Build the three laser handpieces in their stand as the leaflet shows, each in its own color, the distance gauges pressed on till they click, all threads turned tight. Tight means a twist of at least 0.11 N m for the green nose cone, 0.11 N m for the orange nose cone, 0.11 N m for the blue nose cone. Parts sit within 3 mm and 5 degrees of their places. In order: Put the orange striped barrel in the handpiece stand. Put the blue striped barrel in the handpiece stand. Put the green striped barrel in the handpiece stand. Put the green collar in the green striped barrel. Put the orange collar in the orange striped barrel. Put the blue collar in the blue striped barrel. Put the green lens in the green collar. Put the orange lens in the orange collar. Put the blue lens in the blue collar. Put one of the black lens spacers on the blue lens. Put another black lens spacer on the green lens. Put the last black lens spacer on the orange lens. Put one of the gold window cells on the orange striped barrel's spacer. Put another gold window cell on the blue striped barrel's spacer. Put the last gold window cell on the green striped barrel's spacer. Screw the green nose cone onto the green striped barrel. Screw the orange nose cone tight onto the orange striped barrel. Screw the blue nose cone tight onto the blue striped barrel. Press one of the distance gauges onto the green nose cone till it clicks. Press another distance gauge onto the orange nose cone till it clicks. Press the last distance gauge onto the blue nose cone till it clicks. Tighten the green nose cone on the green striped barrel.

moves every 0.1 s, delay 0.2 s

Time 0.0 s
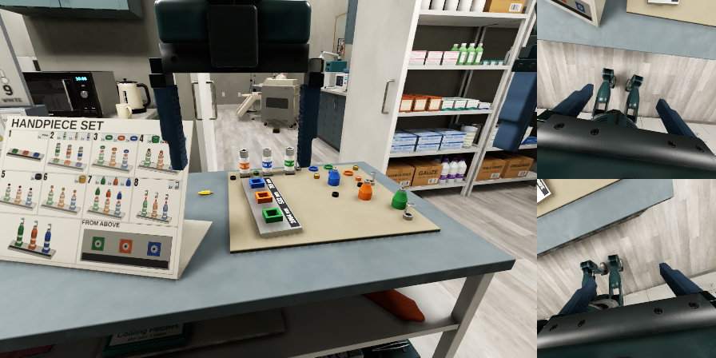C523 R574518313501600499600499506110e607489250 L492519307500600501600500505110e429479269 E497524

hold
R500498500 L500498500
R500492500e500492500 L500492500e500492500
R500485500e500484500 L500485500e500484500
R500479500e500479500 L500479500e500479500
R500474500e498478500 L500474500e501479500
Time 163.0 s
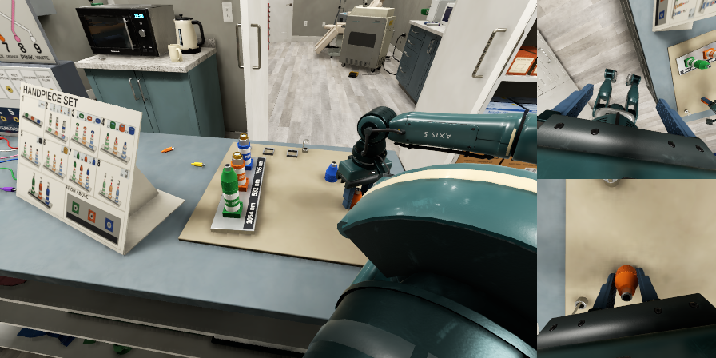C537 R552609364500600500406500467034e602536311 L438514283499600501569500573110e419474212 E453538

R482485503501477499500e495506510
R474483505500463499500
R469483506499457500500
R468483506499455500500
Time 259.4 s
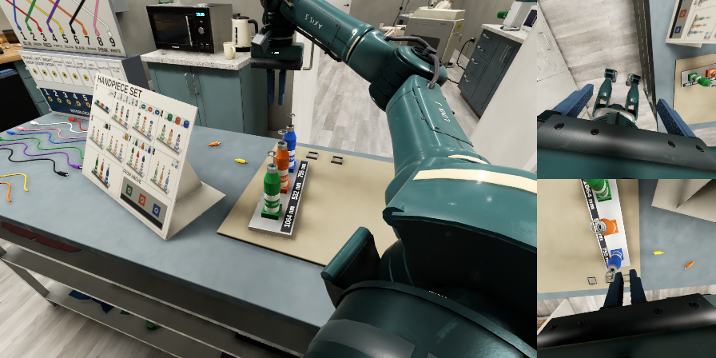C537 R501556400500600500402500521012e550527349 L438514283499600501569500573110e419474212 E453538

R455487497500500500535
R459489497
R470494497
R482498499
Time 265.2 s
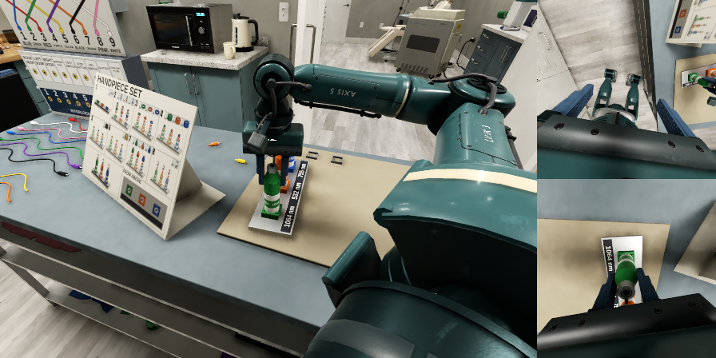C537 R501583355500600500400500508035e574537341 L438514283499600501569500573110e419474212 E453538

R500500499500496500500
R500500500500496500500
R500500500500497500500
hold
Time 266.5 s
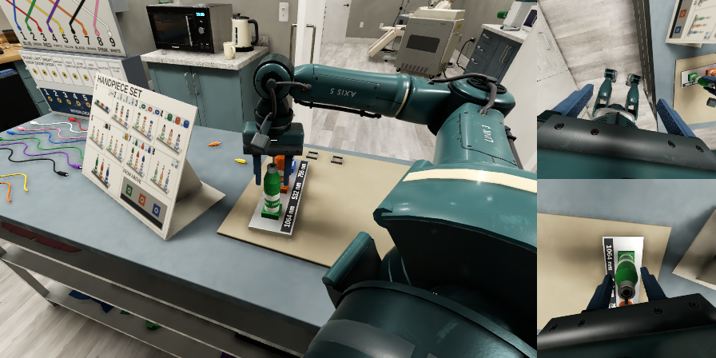C537 R501583355500600500400500503048e574537341 L438514283499600501569500573110e419474212 E453538

R500462500
R500459499
R498461495
R492470484
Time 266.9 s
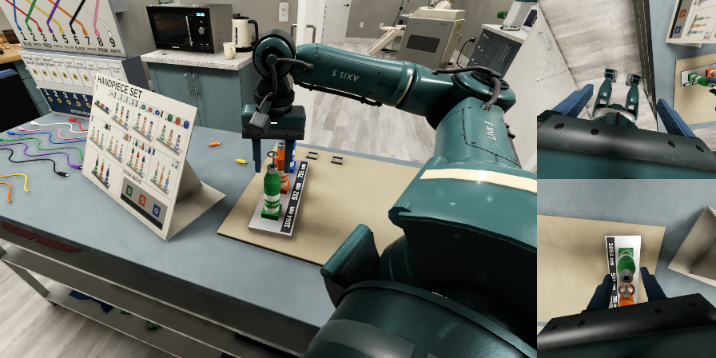C537 R501575355500600500400500504048e573534341 L438514283499600501569500573110e419474212 E453538

R485478470
R480482461
R479484458e479481506
R479484456
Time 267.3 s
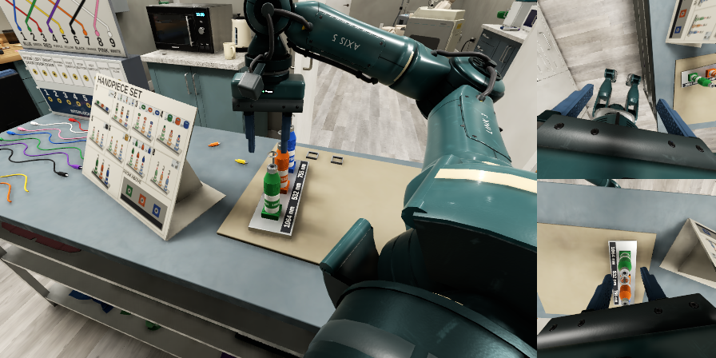C537 R497559348500600500400500504048e568530343 L438514283499600501569500573110e419474212 E453538

R479484457499500500512
R480485459
R482488463
R486492472
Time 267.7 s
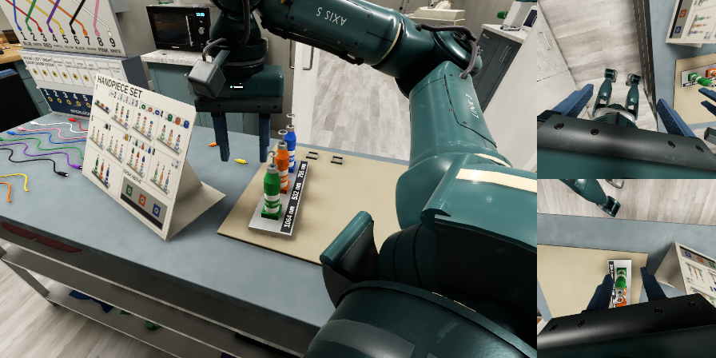C537 R488551329500600500400500504048e557521346 L438514283499600501569500573110e419474212 E453538

R492497483
R497500493
R499500498
hold
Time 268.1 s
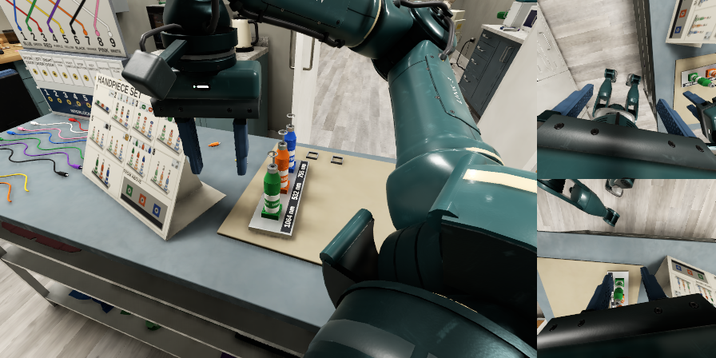C537 R482548317500600500400500504053e548515347 L438514283499600501569500573110e419474212 E453538

hold
hold
hold
hold
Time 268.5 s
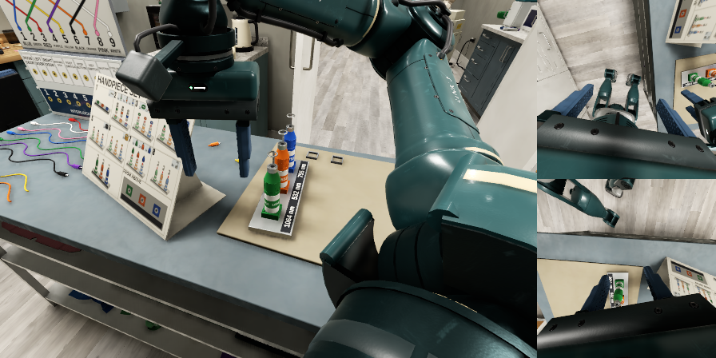C537 R482548317500600500400500504060e547515347 L438514283499600501569500573110e419474212 E453538

hold
hold
hold
hold
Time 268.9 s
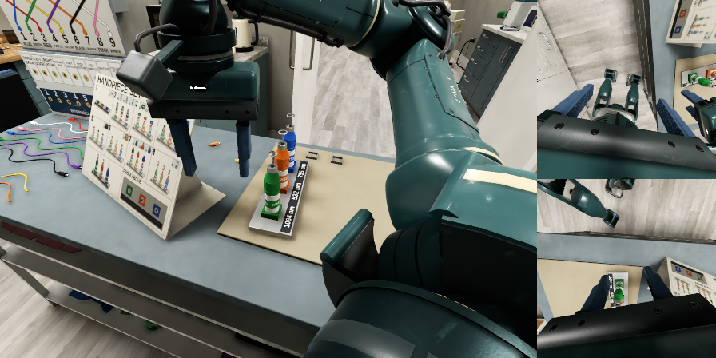C537 R482548317500600500400500504060e547515347 L438514283499600501569500573110e419474212 E453538

done
